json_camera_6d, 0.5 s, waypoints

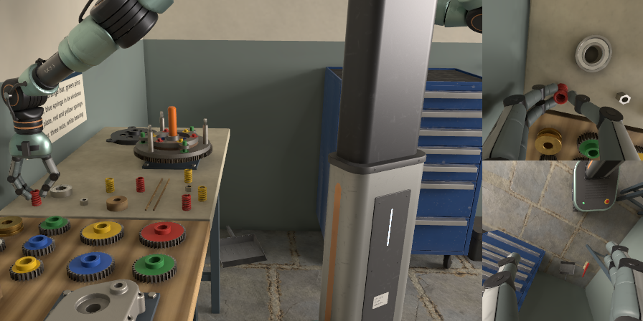R 403 -258 1463, -1 95 33, -88 15 -45, 126, tips 0 -75 146, 12 74 147, -12 74 147. L -483 73 1070, -4 94 32, 99 0 14, 13, tips 0 15 145, 12 -15 146, -12 -15 146. Base. Camera 455, 1 -95 -32
{"right": {"position": [0.403, -0.258, 1.463], "rotation": [0.470, 0.291, -0.833, -0.883, 0.148, -0.446], "gripper": 0.126, "thumb": [0.000, -0.075, 0.146], "index": [0.012, 0.074, 0.147], "middle": [-0.012, 0.074, 0.147]}, "left": {"position": [-0.483, 0.073, 1.070], "rotation": [-0.137, -0.328, 0.935, 0.990, -0.005, 0.144], "gripper": 0.013, "thumb": [0.000, 0.015, 0.145], "index": [0.012, -0.015, 0.146], "middle": [-0.012, -0.015, 0.146]}, "base": [0.000, 0.000, 0.000]}

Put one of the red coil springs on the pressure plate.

{"right": {"position": [0.403, -0.258, 1.463], "rotation": [0.470, 0.292, -0.833, -0.883, 0.148, -0.446], "gripper": 0.126, "thumb": [0.000, -0.075, 0.146], "index": [0.012, 0.074, 0.147], "middle": [-0.012, 0.074, 0.147]}, "left": {"position": [-0.483, 0.064, 1.068], "rotation": [-0.137, -0.327, 0.935, 0.990, -0.005, 0.144], "gripper": 0.000, "thumb": [0.000, -0.007, 0.133], "index": [0.012, 0.003, 0.139], "middle": [-0.012, 0.003, 0.139]}, "base": [0.000, 0.000, 0.000]}
